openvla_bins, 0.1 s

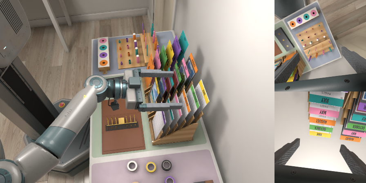R 123 -7 712, 98 0 19, -11 -81 57, 123. L -40 -529 965, 4 57 82, 18 -81 55, 128. Camera 909, -5 -57 -82

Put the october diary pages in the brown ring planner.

137 132 134 128 128 128 226 128 128 128 128 128 128 255
